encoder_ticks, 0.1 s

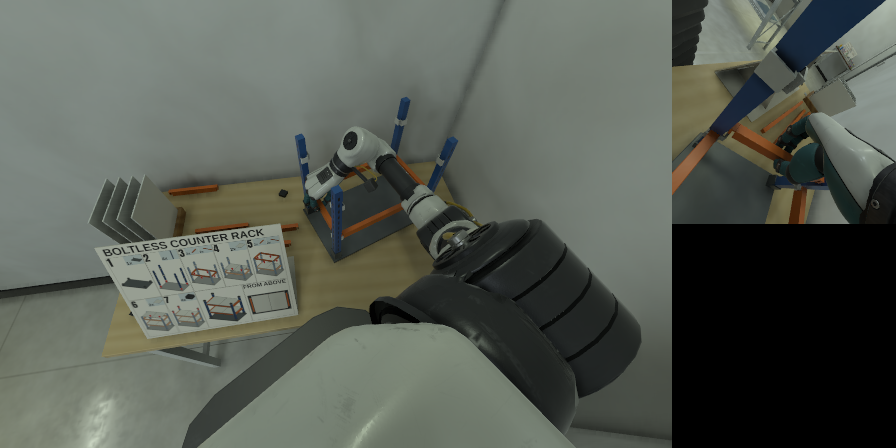R joints 16 36 68 -107 82 83, 450 -309 168, 15 0 -99, 20 98 3, 9, tips 15 35 124, 24 58 126, 6 59 125, -10 41 59, -21 38 54. Torso joints 461. Base. Head -38 57. Camera 46 -49 809, 42 -33 -84, -62 -78 0
2225,2453,2822,831,2981,2988,9,15,35,124,24,58,126,6,59,125,-10,41,59,-21,38,54,461,0,0,2048,1611,2699

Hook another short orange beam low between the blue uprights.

2258,2437,2774,803,3016,2991,0,18,55,117,22,49,123,5,50,121,-10,41,58,-20,38,55,461,0,0,2048,1610,2698
